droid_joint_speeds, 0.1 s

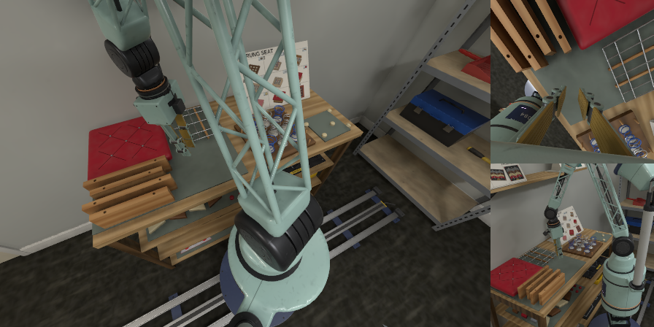R joints 13 18 138 -10 29 -25, 456 -131 150, -11 -6 -99, 35 -94 2, 34. Torso joints 108. Base. Head -58 54. Camera 19 148 687, 31 -50 -81, -85 -53 0

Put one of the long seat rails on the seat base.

[-0.38, 0.06, -0.17, 0.13, 0.01, -0.39, 0.81, 0.000, 0.000, 0.000, 0.00, 0.00, 0.00]
